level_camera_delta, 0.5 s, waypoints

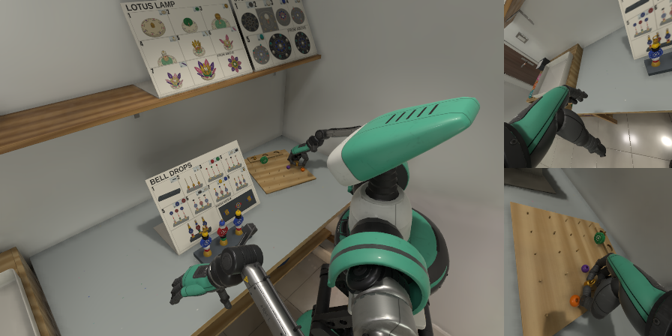R 232 855 1273, 0 100 1, -93 -1 36, 2, tips 18 34 106, 18 57 108, 7 44 65, -10 40 58, -22 41 53. L -111 652 411, 1 100 -1, 95 -1 -31, 96, tips 15 12 123, 21 -106 124, 4 -106 125, -13 -107 122, -28 -104 102. Base. Camera 883, 0 56 83, 100 0 0

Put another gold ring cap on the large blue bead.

R437465403499537501498t500504498i501494497m500500498r500502498l500501498 L500500499 B500500500
